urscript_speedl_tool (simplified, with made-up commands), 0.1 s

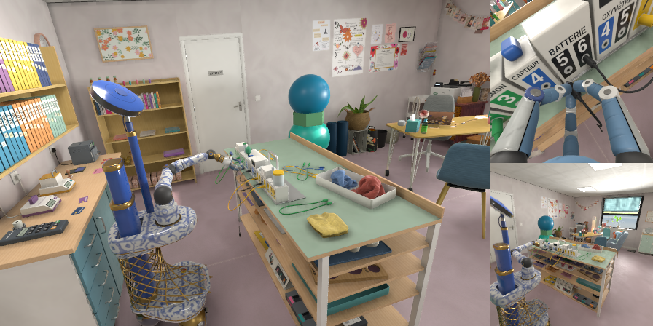R -88 746 1840, 88 48 -6, -41 68 -61, 7, tips 0 -8 144, 12 5 145, -12 6 146. Base. Camera 1660, -3 36 93, 100 8 0

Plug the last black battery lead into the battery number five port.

speedl(in_tool([0.033, 0.009, 0.044, -0.18, -0.02, -0.02]), a=5)
rq_move(255)
set_thumb([0.000, 0.000, 0.000])
set_index([0.000, 0.000, 0.000])
set_middle([0.008, -0.006, -0.009])
set_base([0.000, 0.000, 0.00])
